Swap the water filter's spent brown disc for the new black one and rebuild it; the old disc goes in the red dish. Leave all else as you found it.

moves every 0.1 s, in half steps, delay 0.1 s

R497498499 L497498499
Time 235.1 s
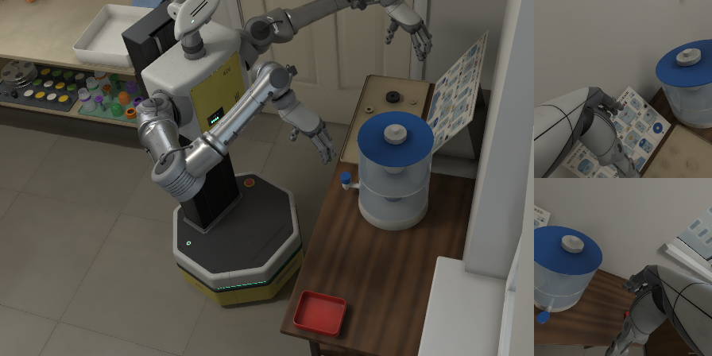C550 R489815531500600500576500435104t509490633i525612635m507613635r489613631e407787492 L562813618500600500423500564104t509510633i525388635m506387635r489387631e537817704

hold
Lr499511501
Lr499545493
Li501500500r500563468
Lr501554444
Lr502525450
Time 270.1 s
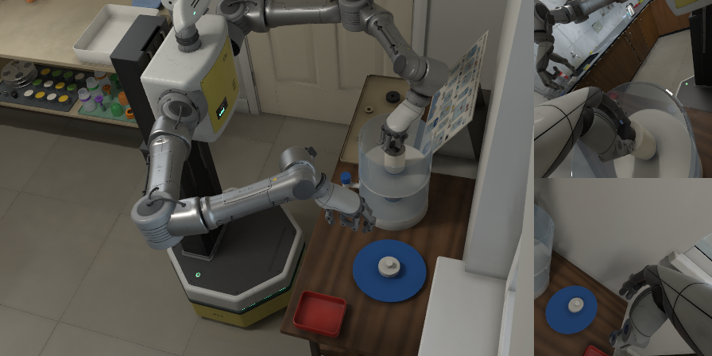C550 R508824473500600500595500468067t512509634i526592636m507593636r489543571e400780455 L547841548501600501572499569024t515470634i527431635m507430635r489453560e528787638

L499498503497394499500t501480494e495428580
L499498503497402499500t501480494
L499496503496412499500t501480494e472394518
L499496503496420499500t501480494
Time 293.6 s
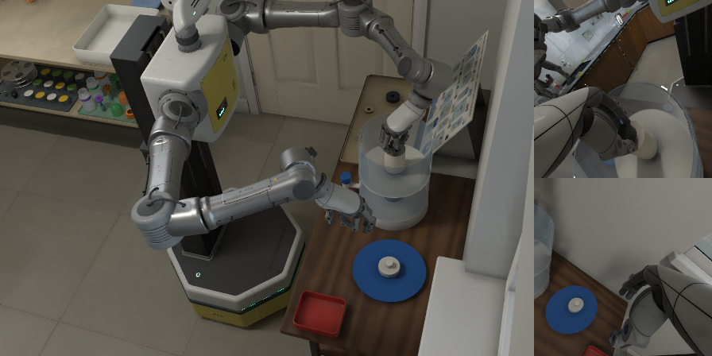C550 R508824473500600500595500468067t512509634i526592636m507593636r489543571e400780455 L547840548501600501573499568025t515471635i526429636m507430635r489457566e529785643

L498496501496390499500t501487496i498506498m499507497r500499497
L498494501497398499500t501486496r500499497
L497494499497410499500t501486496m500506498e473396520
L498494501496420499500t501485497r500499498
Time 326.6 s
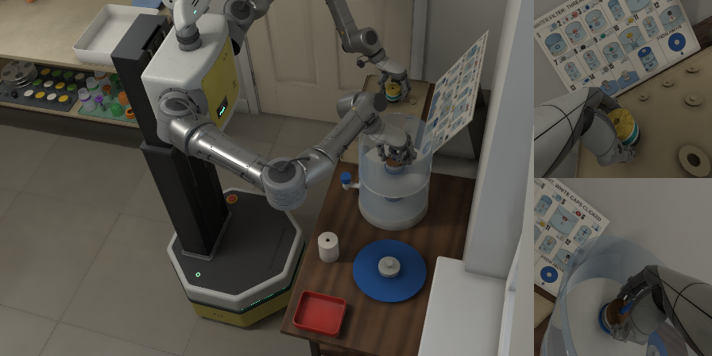C550 R547856548502600500594498467043t513519634i526578635m507579635r489545562e470798486 L562903663497599484405502532042t514480634i526421635m507421635r489455561e497798733

Rt501514498r500501499 Lt500487498
Rt501514498 Lt500487498
Rt501514498 Lt500487498
R497490499t501514498 Lt500487498
R497472499t501514498 Lt500487498m500506499
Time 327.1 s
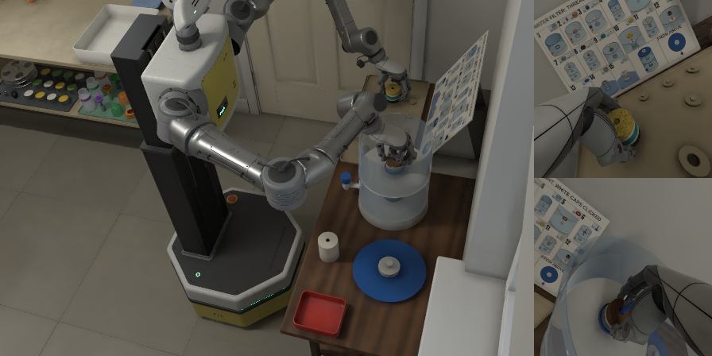C550 R547856548502600499594498467043t513519634i526578635m507579635r489547560e470797486 L562903663497599484405502532042t514480634i526421635m507421635r489453560e497798733

R497448499t501514498 Lt500487498
R497422499t501514498e501470502 Lt500487498
R494404496t501514498 Lt500487498
R490394489t501514498 Lt500487498
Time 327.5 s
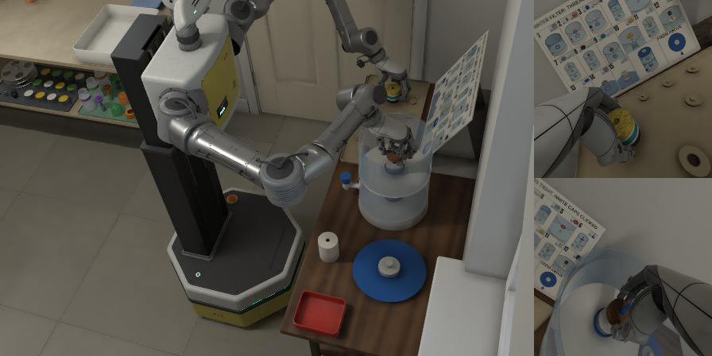C550 R547844548502600500594498467043t513519634i526578635m507579635r489547560e469791485 L562903663497599484405502532042t514480634i526421635m507421635r489453560e497798733

R480402473t501514498 Lt500487498
R463426447t501514498 Lt500487498
R446454421t501514498 Lt500487498
R438480409t501514498 L497496497t500487498
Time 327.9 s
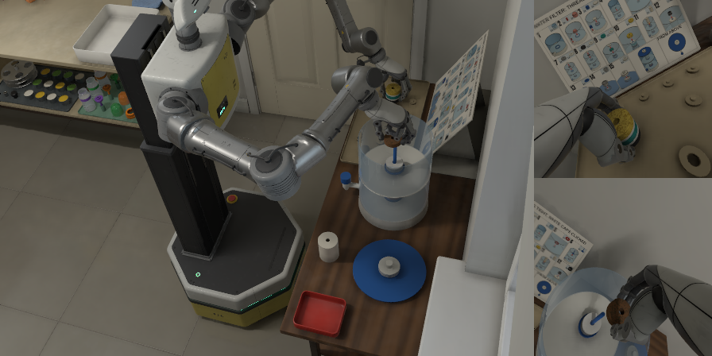C550 R544828543503600499594497467043t513519634i526578635m507579635r489547560e464783481 L562903663497599484405502532042t514480634i526421635m507421635r489453560e497798733

R437496405t501514498 Lt500487498
R437504405t501514498 Lt500487498
R435508406t501514498 Lt500487498
R435516408t501514498 Lt500487498
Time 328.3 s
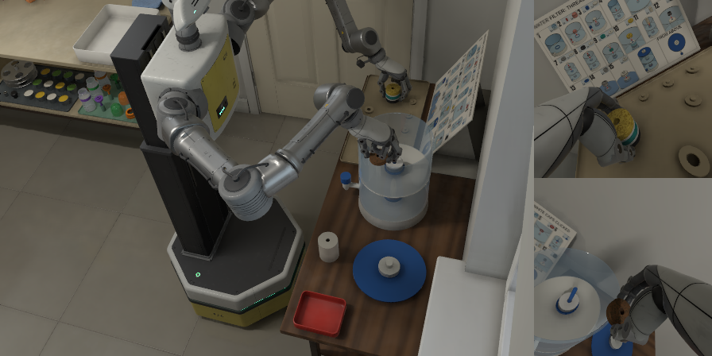C550 R531826524503600500594497467043t513519634i526578635m507579635r489547560e446782468 L562903663497599484405502532042t514480634i526421635m507421635r489453560e497798733

R438526409t501514497m500494498 Lt500487498
R441538410t501514497 Lt500487498
R444546413t501514498 Lt499487498
R445554417t501514498 Lt499487498
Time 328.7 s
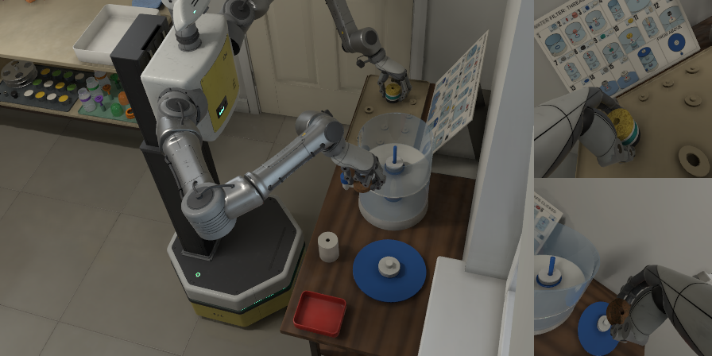C550 R517832503502600500594498467043t513519634i526578635m507579635r489547560e420784457 L561903663497599484405502532042t514480634i526421635m507421635r489453560e497798733

R447558423t501514498 Lt499487498
R447562423t501515498 Lt499487498
R447562423t501515498 Lt499487498
R447562423t501514498 Lt499487498
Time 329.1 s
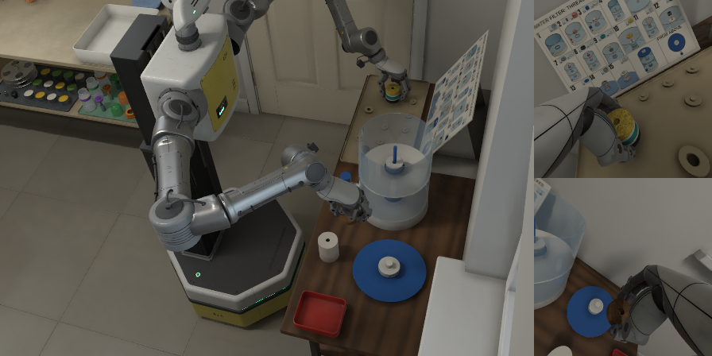C550 R508843489502600500595498467043t513519634i526578635m507579635r489547560e407785454 L561903663497599484405502532043t514480634i526421635m507421635r489453560e497798733

R446562421t500514498 Lt499487498
R447560423500500500500t500514498 Lt499487498
R449560422t500514498 Lt499487498
R449564424t500515498 Lt499487497
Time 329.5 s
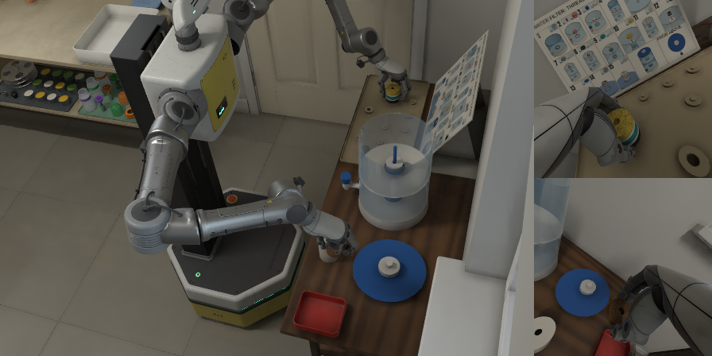C550 R497856473502600500595498468043t513519634i526578635m507579635r489547560e392785454 L561903663497599484405502532043t514480634i526421635m507421635r489453560e497798733

R451570428t500515498 Lt499487497
R456578437t500514498 Lt499487498
R465586451t500514498 Lt499487498
R476588466t500514497 Lt499487498
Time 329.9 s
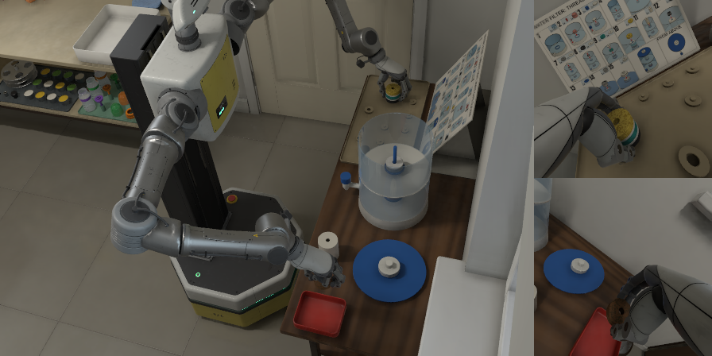C550 R488871459502600500595498468043t513519634i526578635m507579635r489547560e384785454 L561903663497599484405502532042t514480634i526421635m507421635r489453560e497798733

R485580480t500515497 Lt499487498
R491562491t500514497 Lt499487498
R495540497t500514498e516518497 Lt499487498
R498518501t500514498 Lt499487498i500506499
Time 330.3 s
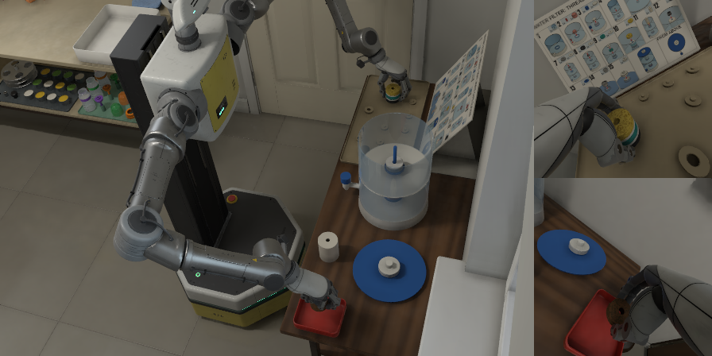C550 R484887453502600500595498468043t513519634i526578635m507579635r489547560e385792453 L561903662497599484405502532043t514480634i525421635m507421635r489453560e498798733

Rt500514498 Lt499487498
R498498501498500501500t500515498 Lt499487498
Rt500515498 Lt499487498
Rt500515498 Lt499487498
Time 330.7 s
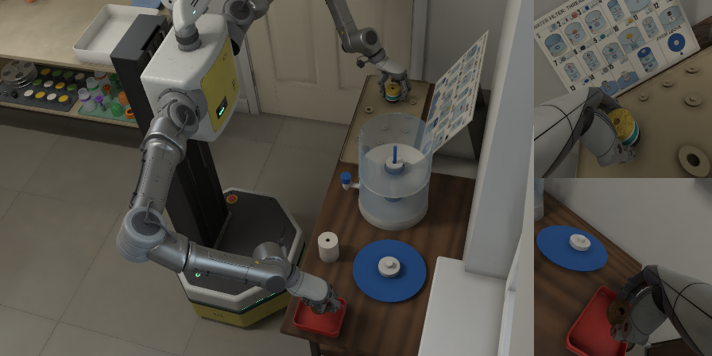C550 R484890453502600499595498468043t513519634i526578635m507579635r489547560e387792453 L561903663497599484405502532042t514480634i526421635m507421635r489453560e497798733

Rt500514498 Lt499487498
Rt500514497 Lt499487498
R499498504t500514497 Lt499487498
Rt500514497 Lt499487498
Rt500514498 Lt499487498
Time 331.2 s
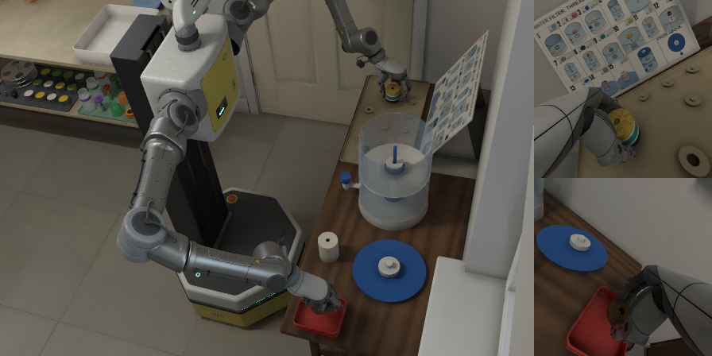C550 R484890454502600499595498468043t513519634i526578635m507579635r489547560e387792453 L561903663497599484405502532042t514480634i526421635m507421635r489453560e497798733

Rt500514498 Lt499487498
Rt500514498m499494499 Lt499487498
R498500501t500515498 Lt499487498
R495514504t500515498 Lt499487498
R492534507t500514497 Lt499487498
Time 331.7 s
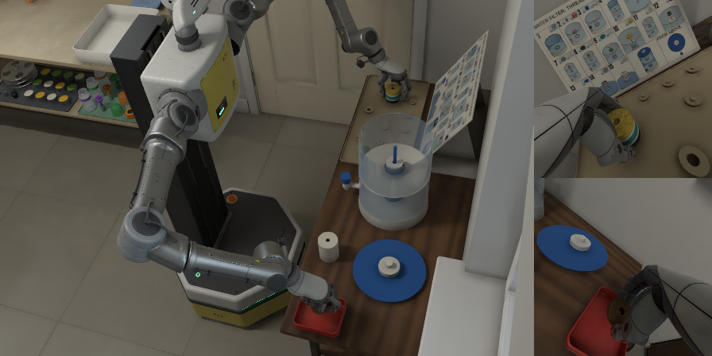C550 R484890454502600499595498468043t513519634i526578635m506579635r489547560e387793453 L561903663497599484405502532042t514480634i526421635m507421635r489453560e497798733

R492550507t500514497i500493499 Lt499487498
R495556504t500514497 Lt499487498
R496548501t500514498 Lt499487498
R497534499499500498500t500514498 Lt499487498
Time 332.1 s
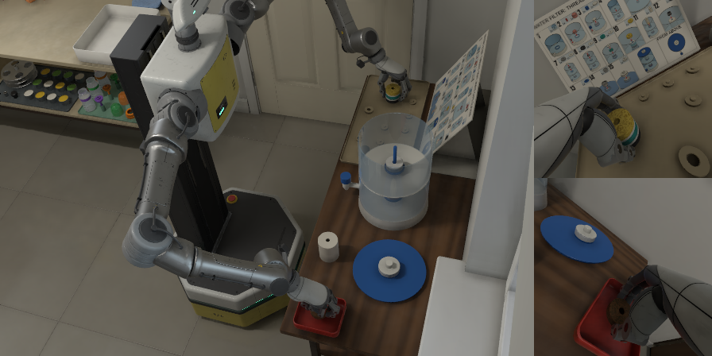C550 R483901455502600499595498468043t514520634i526578635m506579636r489547560e389798453 L561903663497599484405502532042t514480634i526421635m507421635r489453560e497798733

R498518501t500514498 Lt499486497
Rt500514498 Lt499486497
Rt500514498 Lt499487498
Rt500514498 Lt499487498
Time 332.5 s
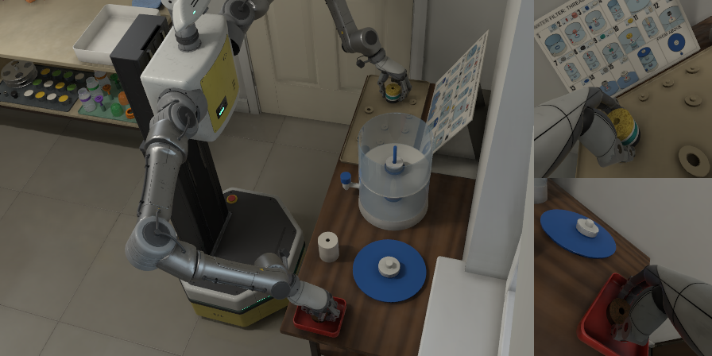C550 R483904455502600499595497468043t514520634i526578635m506579636r489547560e390801453 L561903663497599484405502532042t514480634i526421635m507421635r489453560e497798733

Rt500512498i499494499 Lt499487498
Rt500505500i500498500m500498500 L498480501t499487498
Rt500499500i500501500m500501500 L497458499t499487498
L497430492t499487498
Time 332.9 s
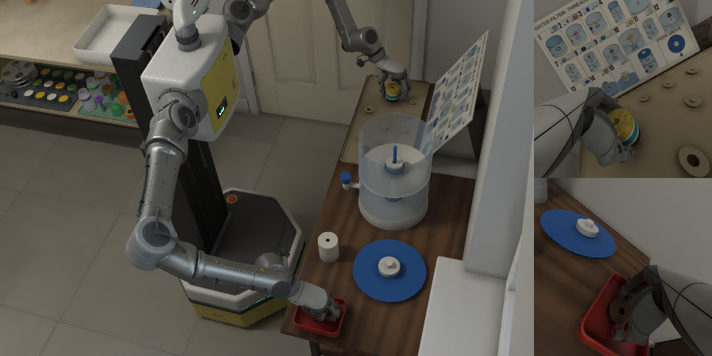C550 R483904455502600499595497468044t513519634i526579636m506580636r489547560e390801453 L561900662497599484405502532042t514480634i526421635m507421635r489453560e497797733

Ri500501500m500501500 L497410484t499487498e496430495
R498484501t500499500i500501500m500501500 L495402466t499487498e502428487
R498468501t500498500i500502500m500502500 L492402446t499487498e508436480
R499442503t499494500i500507500m500506500r500499502 L489412430t499487498e516448473
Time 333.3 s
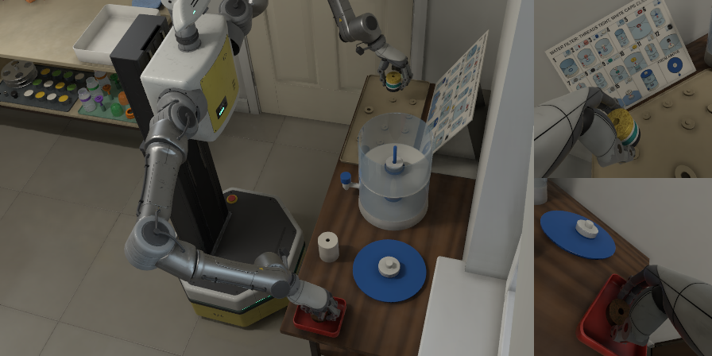C550 R483902454502600499595497468047t513517634i526580636m506581636r489547560e390801453 L561883657497599484405502532042t514480634i526421635m507421635r489453560e496785733

R497424505t499495500i500507500m500506500r500499505 L488418420t499487498e525454466
R502410518t500498500i499505500r500499506 L487422416t499487498e529460461
R506408538r500499506 L488422413t499487498e530460458
R511426564r500499505 L489424415t499487498i499506499e531460454
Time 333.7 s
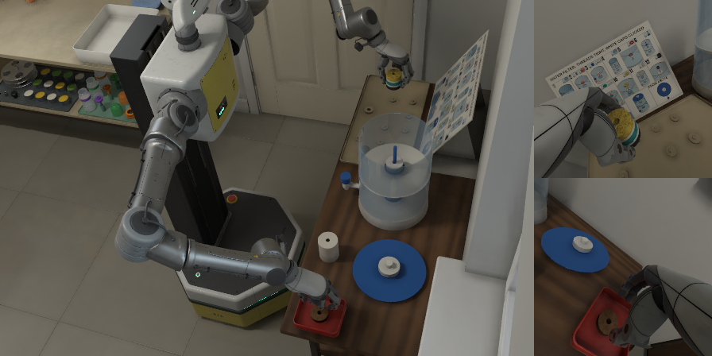C550 R484884458503600499595497468058t512513634i526587636m506587636r489545566e385790454 L558864639497599484405502532042t514480634i526421635m507421635r489453560e501773725

R516450585r500498505 L489424415t499487498e532458449
R518474599 L488424413t499487498e532454443
R520488605 L488424413t499487498e530452439
R518496606 L488422413t499487498e527452436
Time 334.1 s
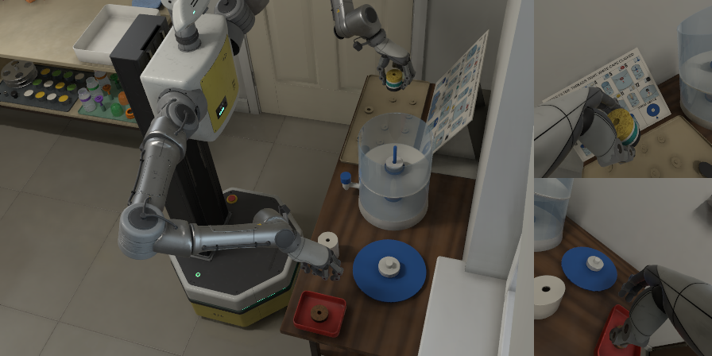C550 R487878474503600499595497468058t513514634i525587636m506587636r489543571e388789453 L556851623497599484405502532042t514480634i526421635m507421635r489453560e505766718

R520498605 L486422414t499487498e524450433
R518498599 L486426414t499487498e521450430
R516498592 L488428413t499487498e519450424
R513498576 L488436407t499487497e519454418
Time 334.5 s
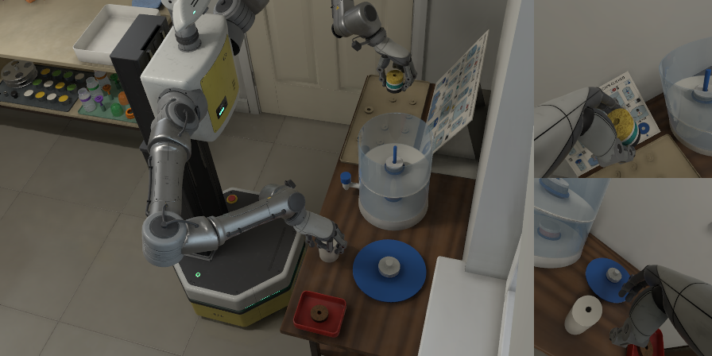C550 R492877495503600499595497468057t513514634i525587636m506587636r489543571e399797453 L554836605497599484405502532042t514480634i526421635m507421635r489453560e510756705

R508498556 L486444401t499487497e520458409
R504498530 L484460396t499487498e521468400
R500498513 L485472391499500498500t499487498e521476394
L484484389t499487498e522488389
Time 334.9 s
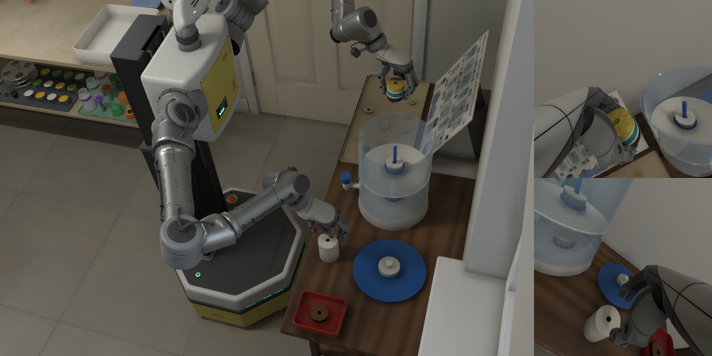C550 R494878504502600499595497468057t513514634i525587636m506587636r489543571e408803453 L552827584496599485405502532042t514480634i526421635m507421635r489453560e513747687

L484492389t499487498e520496388
L485500393t499487498e516504391
L485510399t499487498e514512396
L489526415t499487498e514524409
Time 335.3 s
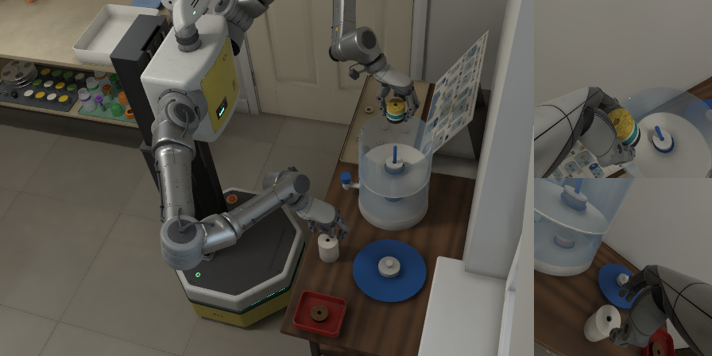C550 R494878504502600499595497468057t513514634i525587636m506587636r489543571e408803453 L548826558497599485405502532042t514480634i526421635m507421635r489453560e517745659

L490542434t499487498
L496548461t499487498
L497546484t499487498
L497530499t499487498
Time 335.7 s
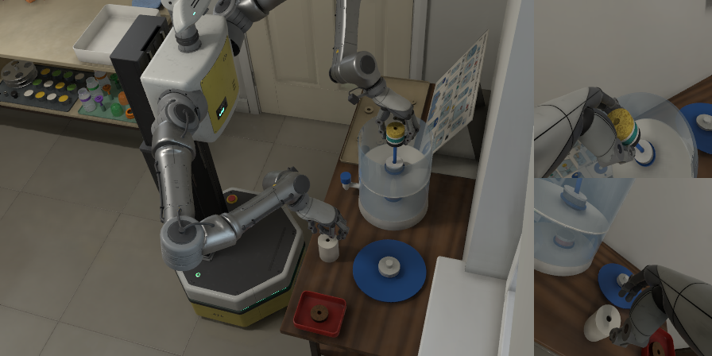C550 R494878504502600499595497468057t513514634i525587636m506587636r489543571e408803453 L547834548497599485405502532042t514480634i526421635m507421635r489453560e519750649

Lt499487498
Lt499487498
Lt499487498
Lt499487498
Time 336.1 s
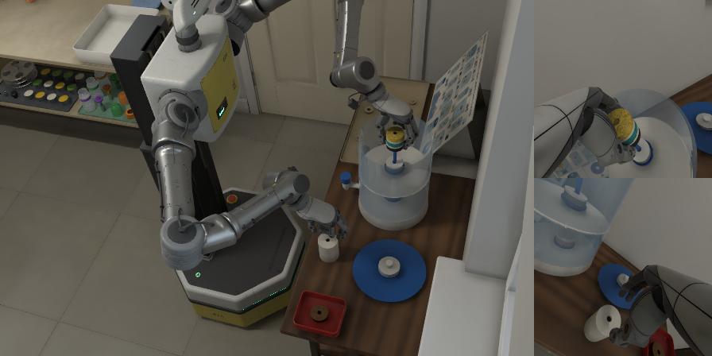C550 R493878504502600499595497468057t513514634i525587636m506587636r489543571e408803453 L547837548497599484405502532042t514480634i526421635m507421635r489453560e520753648

Lt499487498
L500498506t499487498
L501498508t499487498
Lt499487498
L499498504t499487498
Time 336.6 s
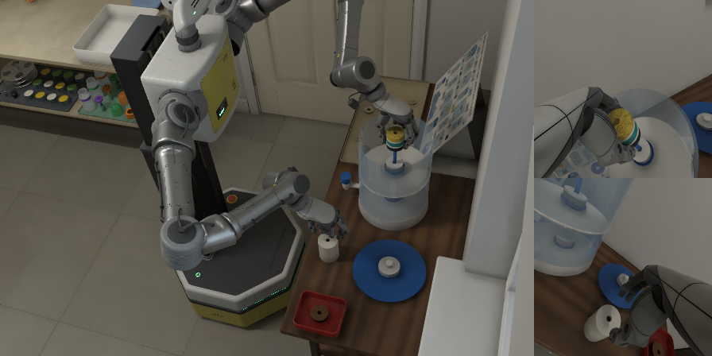C550 R494878504502600499595497468057t513514634i525587636m506587636r489543571e408803453 L547837548497599484405503532042t514480634i526421635m507421635r489453560e521754648

Lt499487498
Lt499487498
Lt499487498
L497500503t499487497
L496504506t499487497
L496506506t499487498
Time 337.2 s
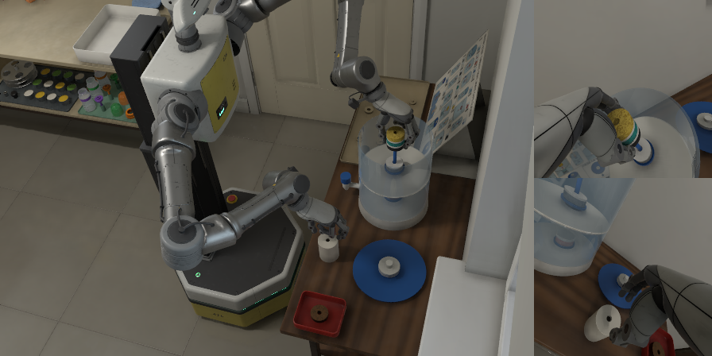C550 R493878504502600499595497468057t513514634i525587636m506587636r489543571e408803453 L547838549497599484405503532042t514480634i526421635m507421635r489453560e521754649

L497504503t499487498
L497504503t499487498
L499504503t499487498
L499506503t499487498
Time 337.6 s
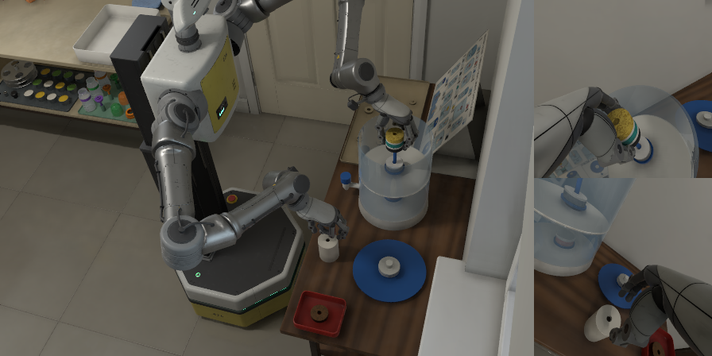C550 R494878504502600499595497468057t513514634i525587636m506587636r489543571e408803453 L547839549497599484405502532042t514480634i526421635m507421635r489453560e521755648

L499508503t499487498
L499510503t499487498e501504491
L497510503t499487498e501506491
R499498503 L497510503t499487498
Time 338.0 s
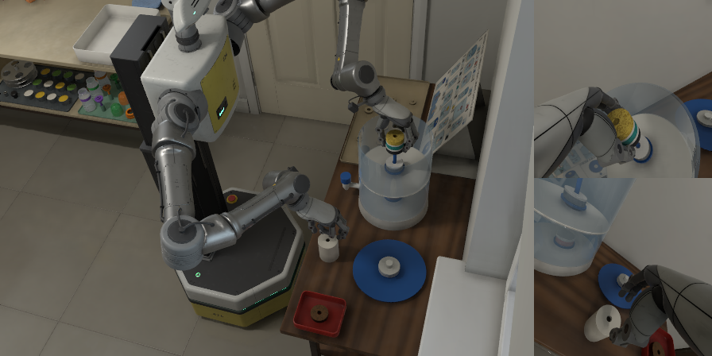C550 R494878504502600499595497468057t513514634i525587636m506587636r489543571e408803453 L547842549497599484405503532042t514480634i526421635m507421635r489453560e521756648

L497510503t499487498
L499510503t499487498
L499510503t499487498
L499510503t499487498
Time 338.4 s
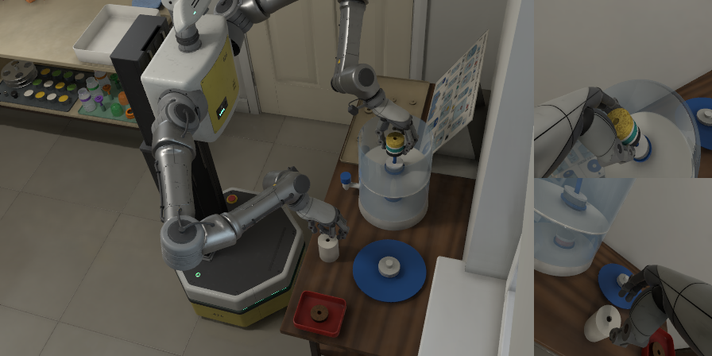C550 R494878504502600499595497468057t513514634i525587636m506587636r489543571e408803453 L547844549497599484405502532042t514480634i526421635m507421635r489453560e522757647

L497508503t499487498
L497508503t499487498
L499510503t499487498
L499512503t499487498
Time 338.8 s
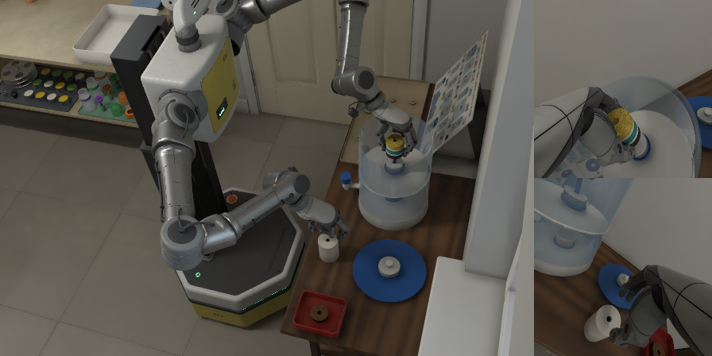C550 R494878504502600499595497468057t513514634i525587636m506587636r489543571e408803453 L547846549497599484405503532042t514479634i526421635m507421635r489453560e523759647

L497510503t499487498
L497508505t499487498
L499508503t499487498
L499510503t499487498
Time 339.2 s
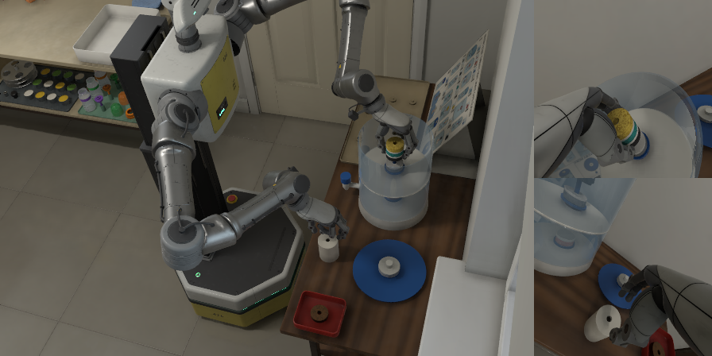C550 R494878504502600499595497468057t513514634i525587636m506587636r489543571e408803453 L547849549497599484405502532042t514479634i526421635m507421635r489453560e524761647

L499510503t499487498
L497510505t499487498
L497510503t499487498
L499510503t499487498
